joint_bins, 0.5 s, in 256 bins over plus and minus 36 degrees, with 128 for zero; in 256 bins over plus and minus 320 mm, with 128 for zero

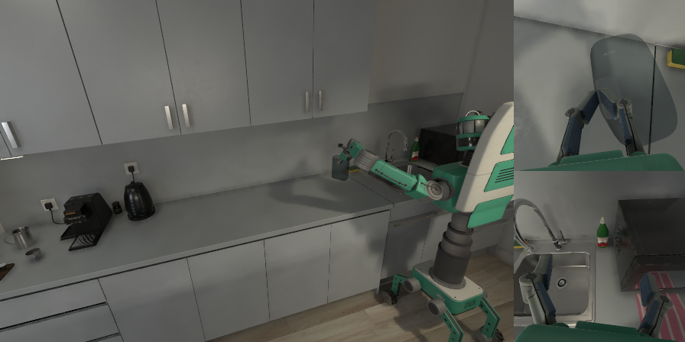R joints 147 84 84 124 84 83 55, 429 -461 380, 87 -2 -49, -14 -97 -21, 116. L joints 141 52 43 96 91 56 64, 627 432 203, 61 8 -79, 34 -92 17, 4. Torso joints 225. Base. Camera -873 1449 876, 90 -23 -37, -28 -96 -7

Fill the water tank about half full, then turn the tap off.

96 96 103 109 116 74 116 194 120 107 145 150 139 111 121 0 128 128 128 128
